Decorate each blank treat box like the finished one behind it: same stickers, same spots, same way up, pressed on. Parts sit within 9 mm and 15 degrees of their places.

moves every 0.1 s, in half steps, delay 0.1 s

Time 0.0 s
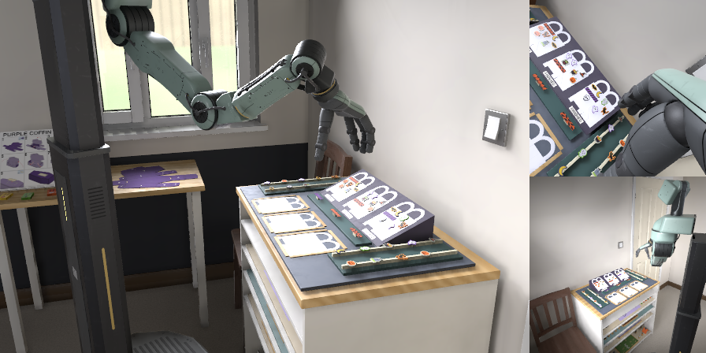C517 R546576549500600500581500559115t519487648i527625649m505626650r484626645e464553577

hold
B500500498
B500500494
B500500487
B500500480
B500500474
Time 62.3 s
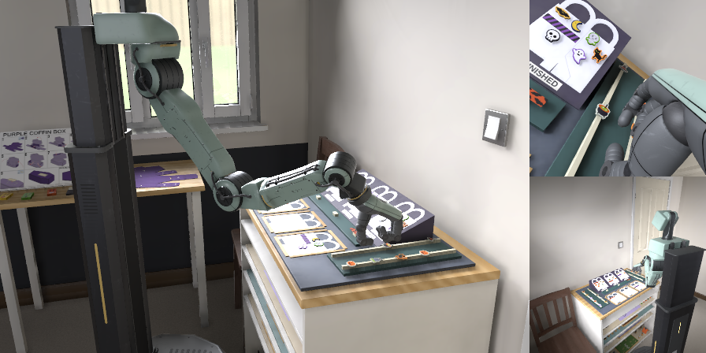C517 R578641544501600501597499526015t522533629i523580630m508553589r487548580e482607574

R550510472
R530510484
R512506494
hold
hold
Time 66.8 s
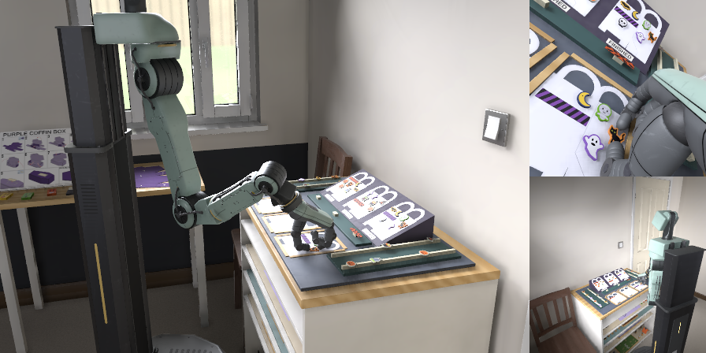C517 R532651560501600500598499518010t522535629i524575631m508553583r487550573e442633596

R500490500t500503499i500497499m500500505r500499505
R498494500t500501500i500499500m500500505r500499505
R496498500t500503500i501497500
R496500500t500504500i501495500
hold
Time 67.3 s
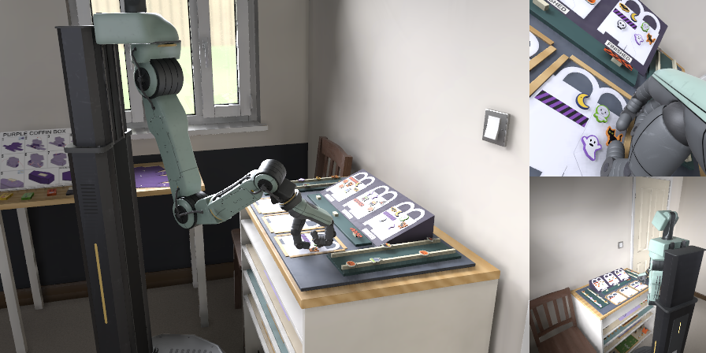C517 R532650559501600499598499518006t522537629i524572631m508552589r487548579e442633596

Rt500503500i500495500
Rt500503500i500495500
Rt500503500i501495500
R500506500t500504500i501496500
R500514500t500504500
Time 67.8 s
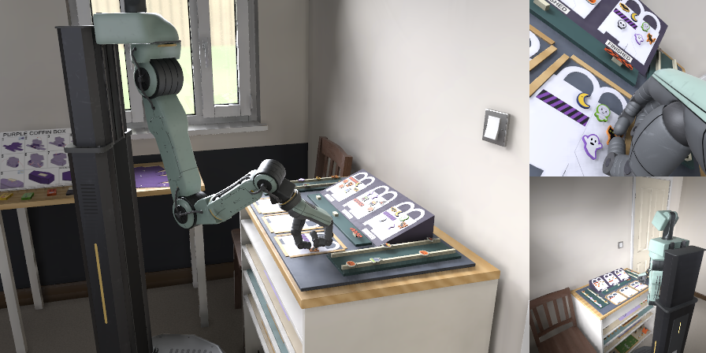C517 R532650559501600500598499518000t522542629i525564631m508552589r487548580e442633596

R500514500t500505500
Rt500504500
Rt500504500
Rt500500499
Rt500501499i500498500m500500498r500500498
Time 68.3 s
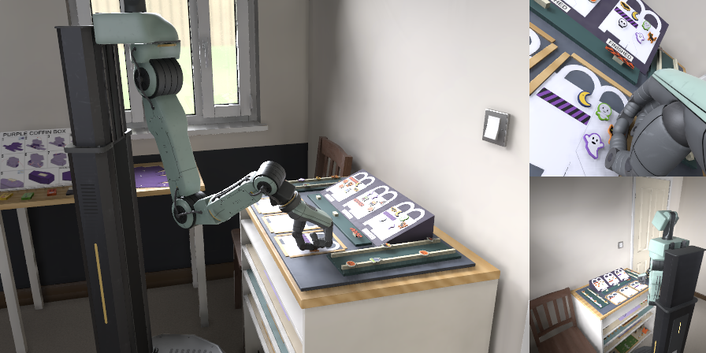C517 R532651559501600500598499518000t522547629i526563630m508552589r487548580e442633596

R498500500m500500496r500500497
R498490498r500500497
R512474492t500499500i499502500
R530458482t500492500i498511500m500500502r500500501
R554460466500502500500t500486501i497518500r500500503
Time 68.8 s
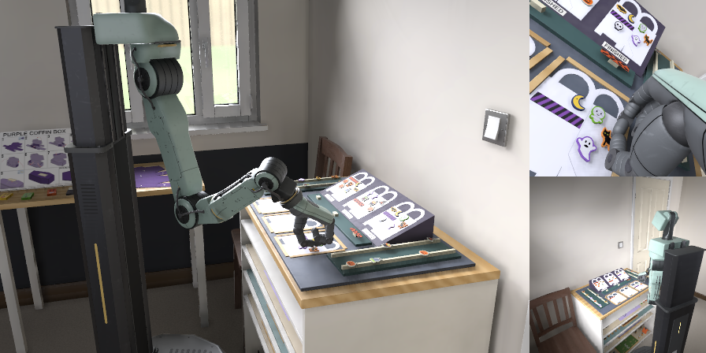C517 R533647558501600500598499518000t522546629i525563630m508552585r487548576e444633595

R578472449t500485500i498517500m499500503r500500503
R590482443m499500503
R592490441502502498500t500496500
R592496441m500500501
R590500443
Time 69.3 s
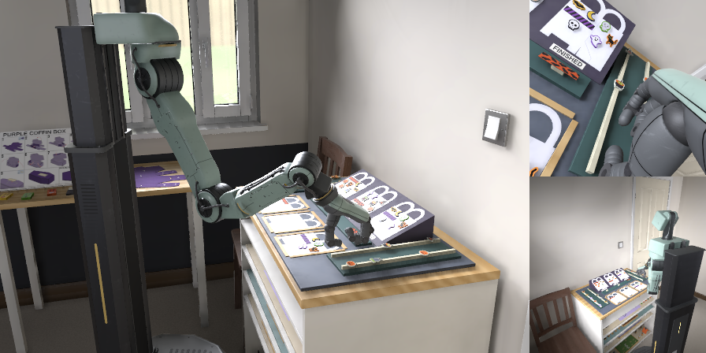C517 R558641542501600501599499517018t522530629i523582630m508552590r487548580e466619579

R574506453498502496500
R550512468
R526510484
R508504494
hold
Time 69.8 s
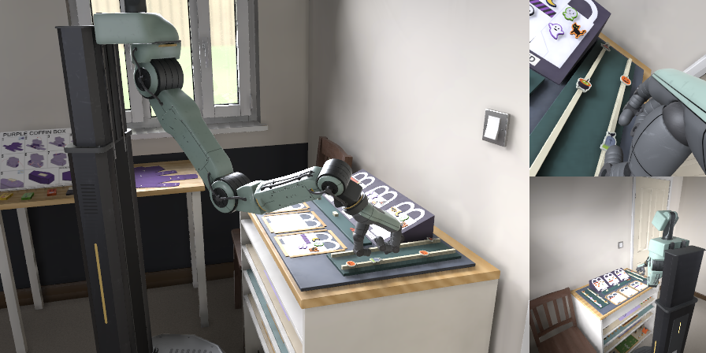C517 R571643534502600501599498516018t522530629i523582630m508552590r487548580e475612573

hold
R498512500
R498522500500500498500
R500520500
R500512500t500502500i500498500
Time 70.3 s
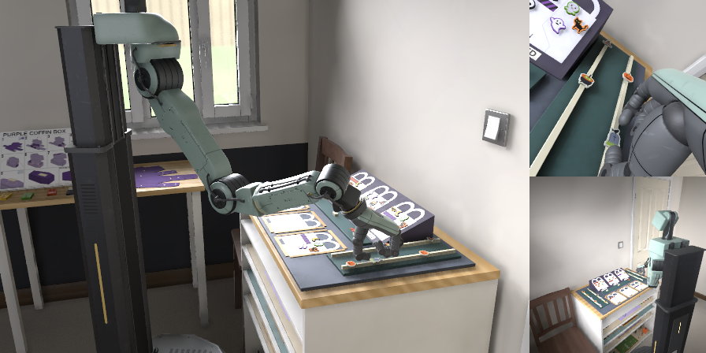C517 R570646534503600501599497516018t522530629i523582630m508552590r487548580e473613574

R500508500t500505500i500495500
hold
Ri500495500
Rt500502500i500499500
hold
Rt500499499i500498499m500500499r500500499
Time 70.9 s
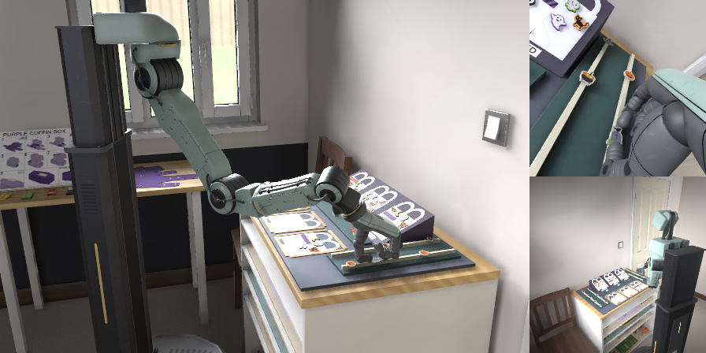C517 R571647534503600500599497516011t522535629i523578631m508552590r487548580e473613574

Rm500500497r500500497
R500500500t501500499i501496499m500500496r500500496
R498496500m500500496
R496492504t500501500m500500496r500501497
R486486524
R474484546r500501498
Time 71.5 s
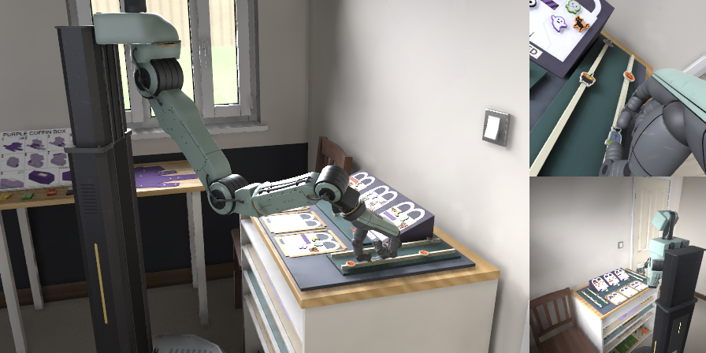C517 R569646536503600501599497516012t523534629i524577631m508552583r487549574e472615575

R461486568m500500499
R451490584
R447496590
R449498590
R449500590
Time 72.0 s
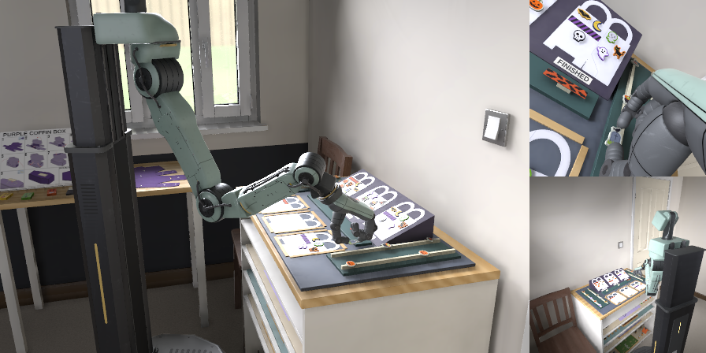C517 R557643556504600500599496516012t522534629i524577631m508552583r487550573e462624586

R449500590500498504500
R447500590
R447502590
R449502590502500502500
R449502590
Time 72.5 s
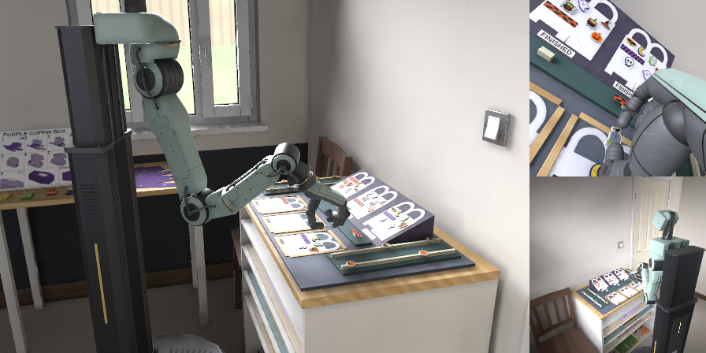C517 R541643584503600499599498516012t522534629i524577631m508552583r487550573e445634603

R449504590
R449504588
R447502588
R447502588502500504500
R449504588
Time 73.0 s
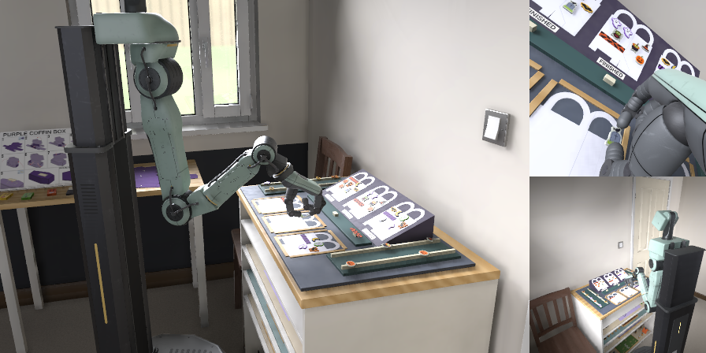C517 R526644609501600500599499516012t522534629i524577631m508552583r487550573e427637612

R451504590
R449506590
R449506588
R451506582
R455508576
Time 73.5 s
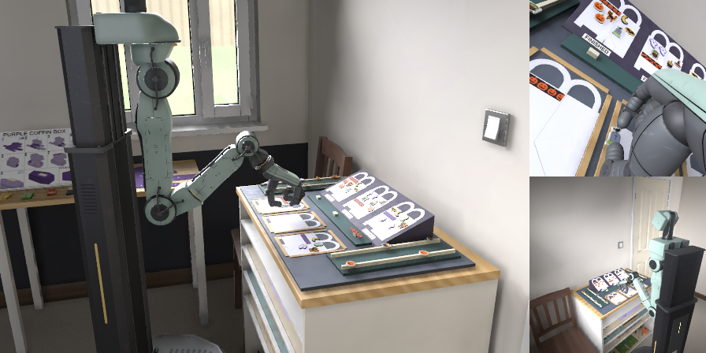C517 R512645634501600500599499516012t522534629i524577631m508552583r487550573e412637612

R465510562
R472512546500498502500
R484510526
hold
hold
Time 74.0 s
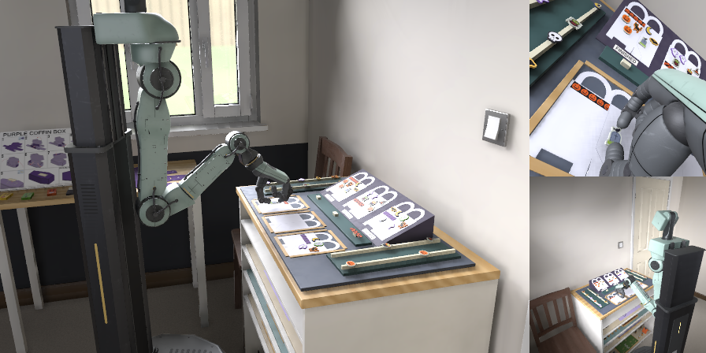C517 R505648644501600499599500516012t522534629i524577631m508552583r487550573e408636608

R502510500502502500500
R502518500
R500516500500502500500
R500510500i500498499
R500506500i500499500
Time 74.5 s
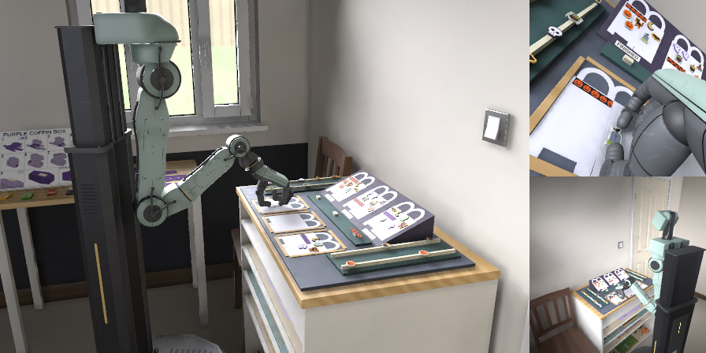C517 R506651644500600500599500515012t522534629i524577631m508552583r487550573e406636608

Rt500499500i500501500
R500496500
R500490500t500501500i500499500m500500507r500499506
R500490500t500503499i500497499m500500505r500499504
R498494500t500501500i500499500m500500506r500499505
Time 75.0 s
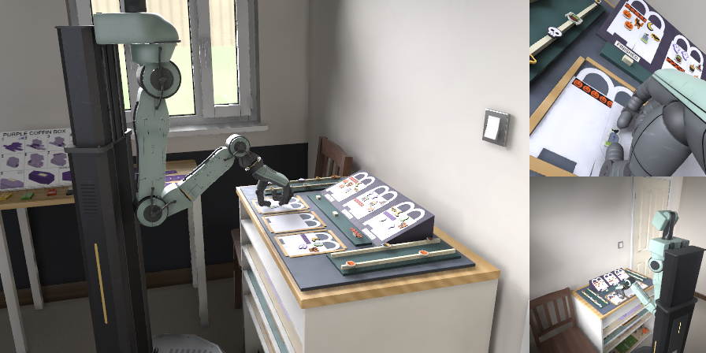C517 R506650644500600500599500515012t522534629i524577631m508552586r487549576e407636608

Rt500504500i500496500
R498500500t500504500i501496500
Rt500504500i501495500
Rt500503500i501495500
Ri500495500
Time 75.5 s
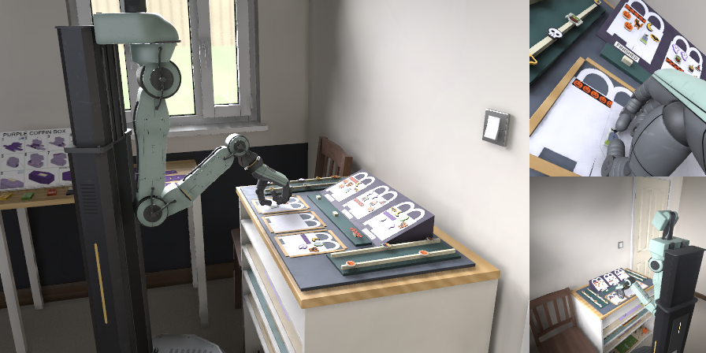C517 R505650644500600500599500515003t523539629i525570631m508552590r487548579e407636608

R500502500t500502500i500495500
R500510500t500503500i500495500
R500516500t500504500i501495500
Rt500504500
R498508500t500504500
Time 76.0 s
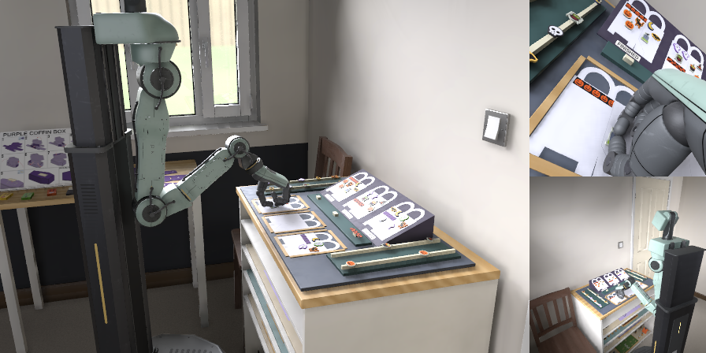C517 R505651644501600500599499515000t522543628i525563630m508552590r487548579e406636607

Rt500504501
hold
R498506500t500504501
R500498500t500499500
R500486502t500500499i500499500m500500499
R498476518t500498499i499502499
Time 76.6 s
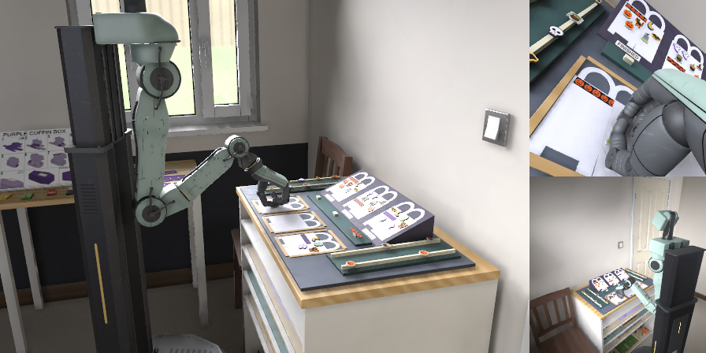C517 R505651644501600500599499515000t522547629i526563631m508552590r487548579e406636607

R498472538500498498500t500495500i499507500
R497474562502494498500t500492501i498511500
R495478580502492498500t500494500m500500501
R495482588502490496500
R495486590502490496500
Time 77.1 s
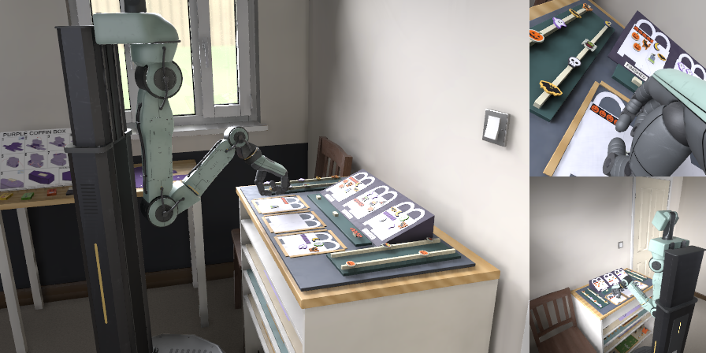C517 R504644660503600501598497519005t522539629i524573630m508552590r487548579e417637611

R495488588502492496500t500499500
R495492580502492498500
R496502558
R498508536502498500500
R498506516
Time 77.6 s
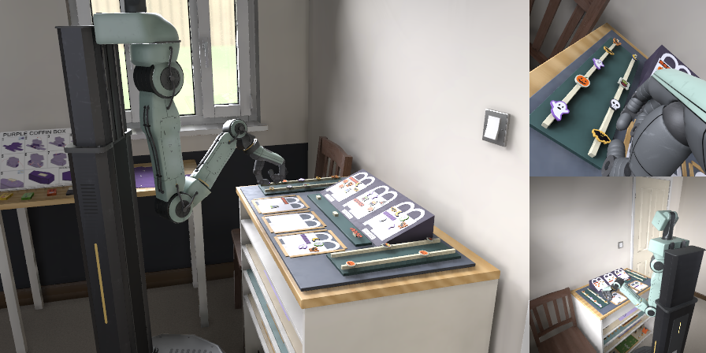C517 R503642681505600501597495525006t522538629i524574631m508552590r487548579e424637617

hold
hold
hold
R500514500
R500526500500500498500
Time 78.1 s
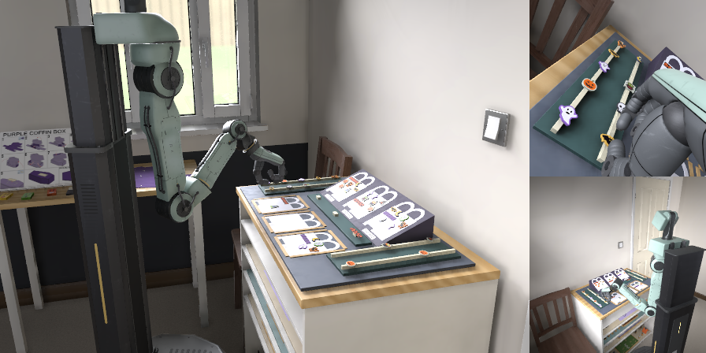C517 R503643682505600502596494526006t522538629i524574631m508552590r487548579e424637616

R500522500
R500512498t500502500i500498500
R500508498t500505500i500495500
Rt500505500
R500502500i501495500
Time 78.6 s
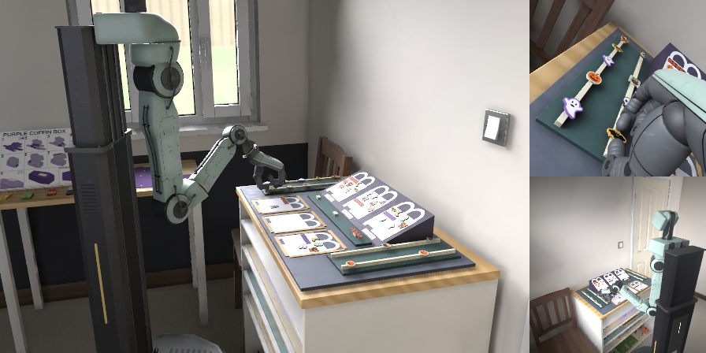C517 R503647682506600502596494526002t522541628i524571631m508552590r487548579e422637614

Rt500503500i500500499
Rt500499499i500498499m500500499
Rt500500499m500500497r500501498
Ri500496499m500499496r500500497
R500500500m500500496r500500496
R500496500i500498499m500500496r500500497
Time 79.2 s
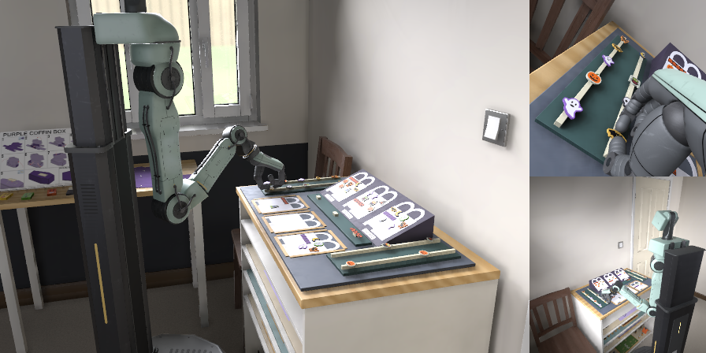C517 R503647682506600502596494526000t522542628i524570631m508552587r487548577e422637614

R500492496r500501497
R506486478t500502499i500498499m500501498
R512484454
R515488428500500502500
R519494410498500504500
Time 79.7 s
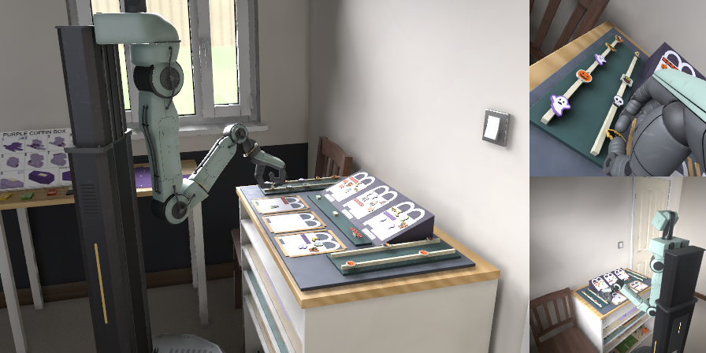C517 R505645675506600502596494526000t522542628i524569630m508553583r487549574e420637612

R521498406498500506500
R521502408
R521506410498502504500
R521510414
R515514434498500502500
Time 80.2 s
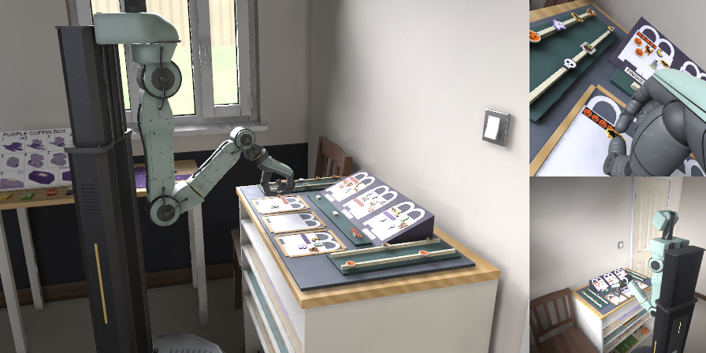C517 R510645651501600502597498526000t522542628i524569630m508553583r487549574e415637611

R510518458
R504512480
R502502494498502500500
hold
R500500502
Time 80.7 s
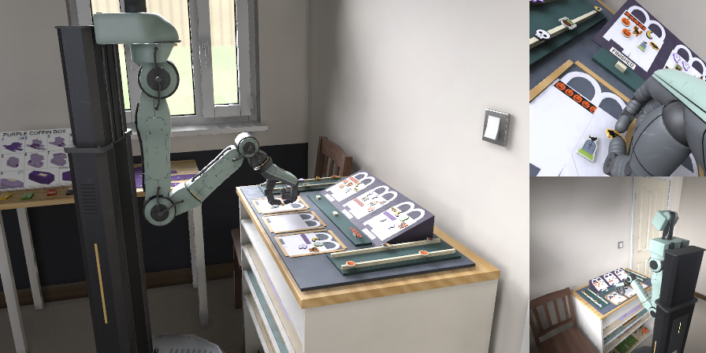C517 R512648640500600501597500525000t522542628i524569630m508553583r487549574e414637612

R500502502
R500510500
R502518498500502500500
R502518498
R502512498
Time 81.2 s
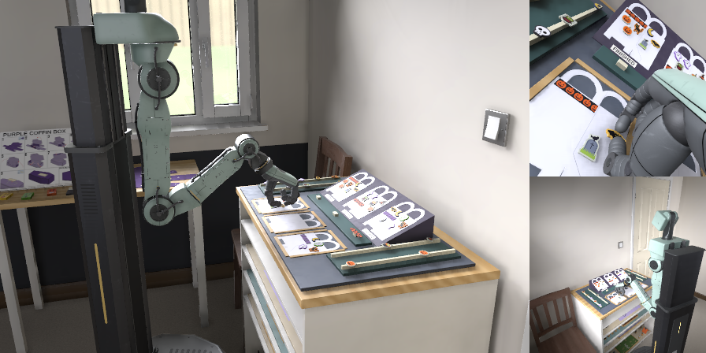C517 R513650640500600501597500524000t522542628i524569630m508553583r487549574e412637611

R500506498t500501500i500499500
Rt500499500i500501500
R500496500
R500492502t500501500i500499500m500500507r500499506
R498492502t500503499i500497499m500499505r500499504
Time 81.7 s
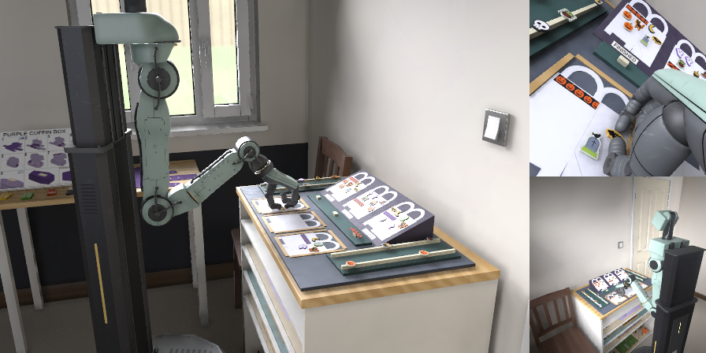C517 R513651640500600501597500524002t522541628i524570630m508553583r487549574e412637611

R498494500m500500501r500500501
Rt500502500i500498500m500500502r500500502
Rt500504501i500496501
hold
R500502500t500504500i500496500
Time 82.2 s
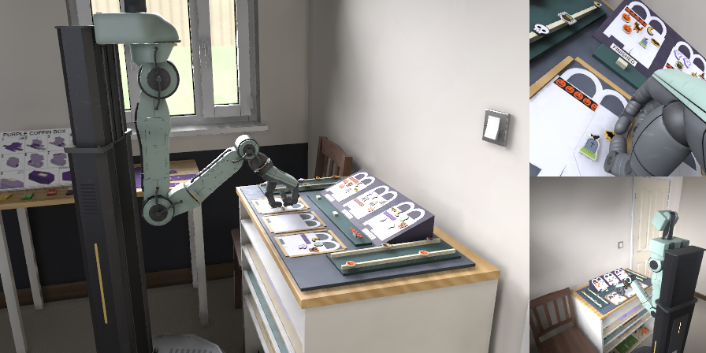C517 R512650640500600501597500524000t522545628i525566631m508552589r487548579e412637611

R498510500t500504500
R498516500t500501499i500498499
Rt501501499i501497499m500500497r500500497
R498510500m500500496r500500496
hold
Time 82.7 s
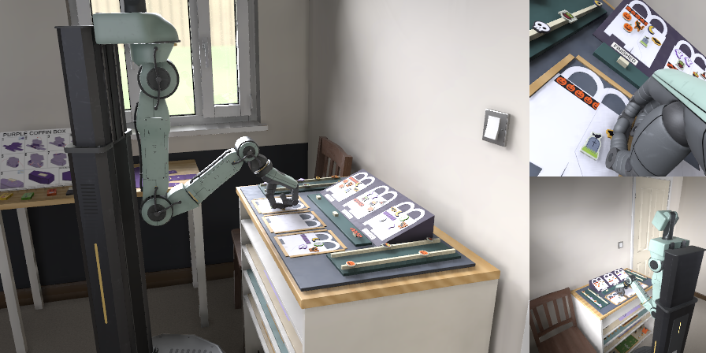C517 R513651640501600501597499524000t522547628i525563630m508552588r487548578e411636611

Rm500500496r500501497
R498506500
R498498500r500501498
R500488502m500500499
R510480520t500499500i499501500m500500501r500500501
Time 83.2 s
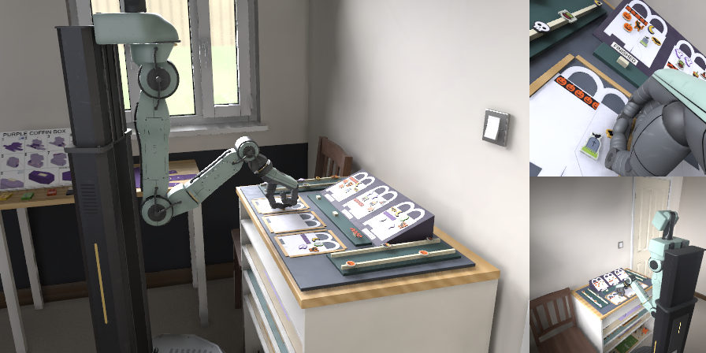C517 R512651640500600501597500524000t522547628i526562631m508552583r487550574e412637611

R522478544t500495500i499507500m500500504r500499504
R535480568t500492501i498511500m500500503r500499506
R545484584500500498500t500493500i499510500m500500503
R549488592500498496500m500500503
R547488592
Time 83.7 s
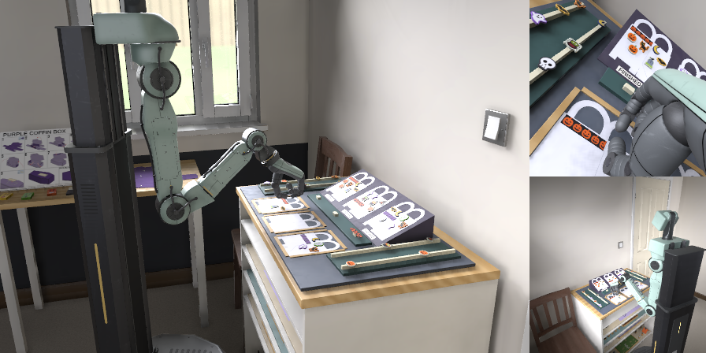C517 R520646654501600500597499524003t522540629i524572631m508552586r487548579e425637615

R547488590m500500502
R547490592502500496500
R547492592
R547492592502498496500
R547494590502498496500
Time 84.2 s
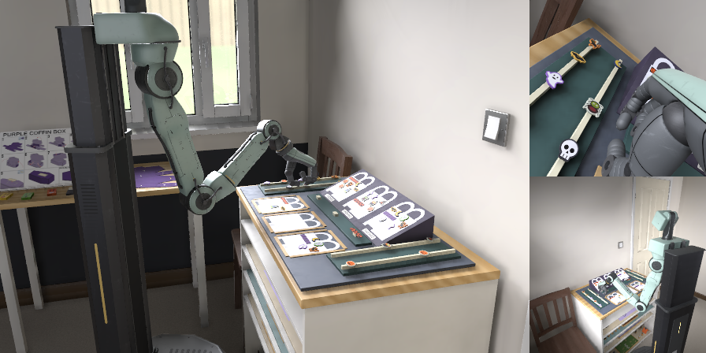C517 R534643683503600500597497525006t522538628i524574631m508552589r487549580e446632631

R547496590502498496500
R547496590
R547498588502500496500
R537504568
R522510544
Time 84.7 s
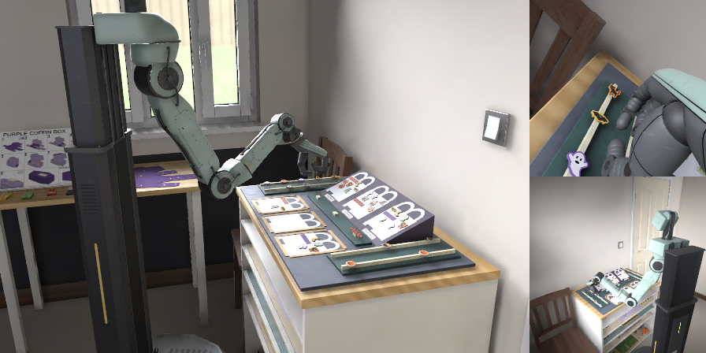C517 R546642706505600500597495526006t522538628i524575631m508552589r487549580e457626644

R512508520
hold
hold
hold
R502512498500492500500
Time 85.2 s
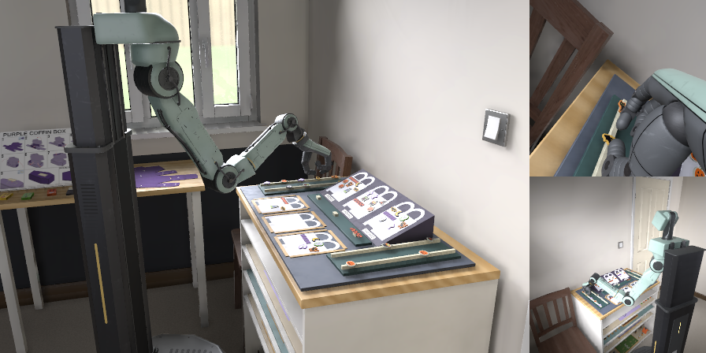C517 R549643712506600501596494526006t522538628i524575631m508552589r487549580e459623647

R502520498502486500500
R502518500
R500512500500498500500t500502500i500498500
R500508500t500505500i500495500
R500504500
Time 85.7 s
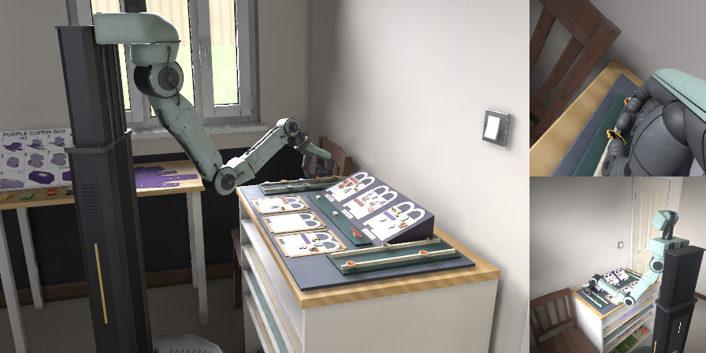C517 R549647712506600502595494532004t522539628i524574631m508552589r487549580e458624645

R500502498i501495500
Rt500498500i501495500
Rt500499500i500498499m500500499r500500499
Rt500500499m500500497r500500497
Rm500500496r500500496
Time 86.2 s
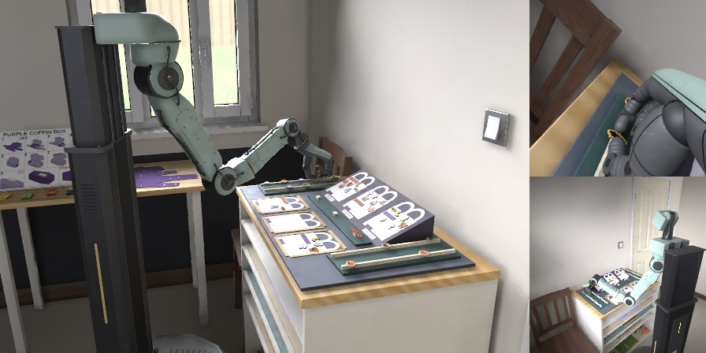C517 R550647712506600502595494532001t522541629i525569631m508552589r487549580e458624645

R498500500t500502500i500497499m500500496
R500496500m500500497r500501497
R500492496m500500497
R496486474r500501498
R492484446i500498499
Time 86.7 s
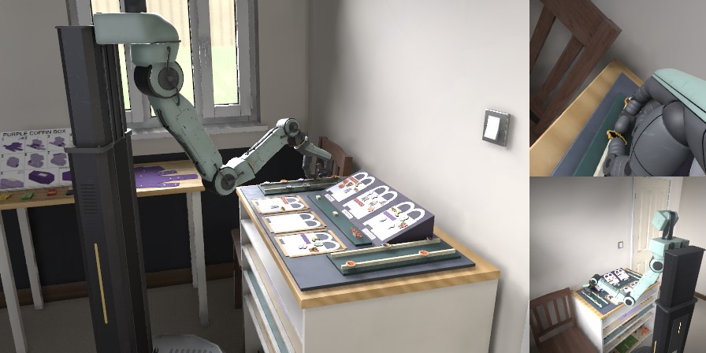C517 R549646711506600502595494532001t522541629i524569631m508552583r487550574e458625644

R489486420
R489490402
R487494396500502502500
R487498396
R487500398498502502500t500503498
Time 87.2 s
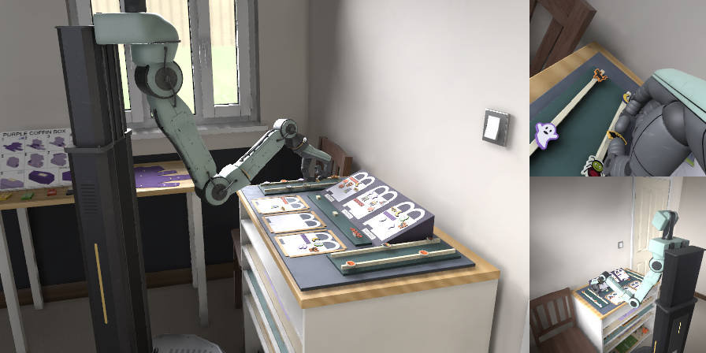C517 R546643686506600502595494531001t522541629i524569631m508552582r487550573e451631631

R487500398498502504500
R487500396
R487500396498502502500
R487502396498504502500
R487502396
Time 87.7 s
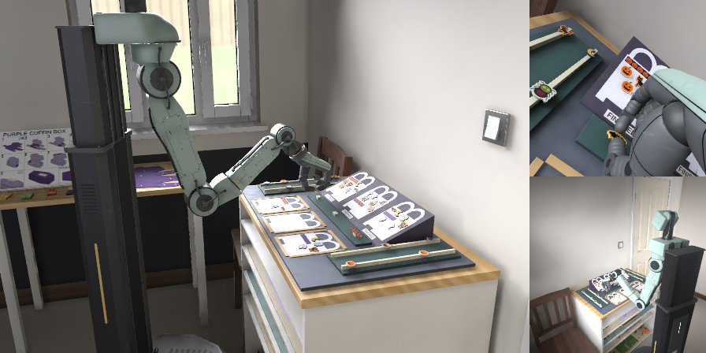C517 R542643657504600502595496530001t522541629i524569631m508552582r487550573e443634620

R487502396498502502500
R487502396498502504500
R487502396498502504500
R487504396498504502500
R487504398
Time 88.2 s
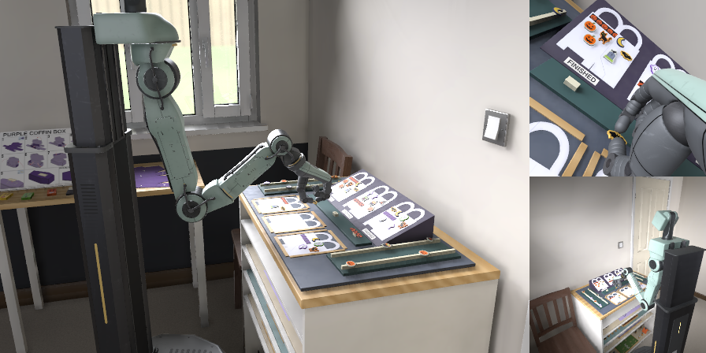C517 R538644628502600502596498528001t522541629i524569631m508552582r487550573e438636613

R487502398498502502500
R487504398
R487506398498502502500
R489506398498502502500
R489508402498502502500
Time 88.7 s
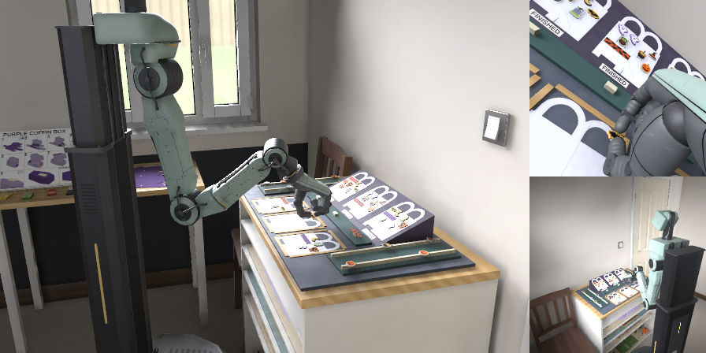C517 R535645599501600501597498526001t522541629i524569631m508552582r487550573e438635607

R489512424
R494512450
R498508476
R500502494
hold
